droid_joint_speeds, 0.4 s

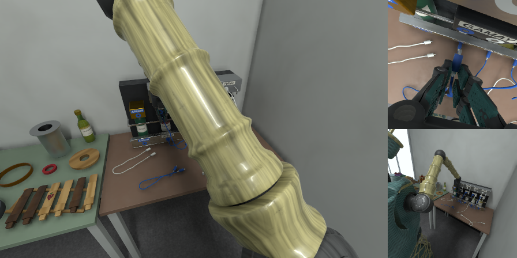R joints 133 -1 -27 91 28 -42 -12, 807 -459 251, 9 -6 -99, -44 -90 1, 14. Torso joints 640. Base. Head -42 37. Camera 115 -60 762, 59 -53 -60, -67 -74 0

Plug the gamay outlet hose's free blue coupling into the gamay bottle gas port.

[-0.05, 0.02, -0.01, -0.09, 0.00, -0.04, 0.01, 1.00, 0.000, 0.000, 0.000, 0.000, 0.00, 0.00]
